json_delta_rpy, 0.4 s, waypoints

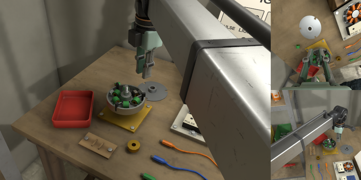R 547 -706 120, 0 -1 -100, -85 52 0, 18. Base. Camera 363 -194 481, 29 -72 -62, -91 -41 5

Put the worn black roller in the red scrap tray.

{"arm": {"position": {"x": 7.3, "y": 43.5, "z": -8.5}, "rotation": {"roll": 0.7, "pitch": 0.1, "yaw": -2.0}}}
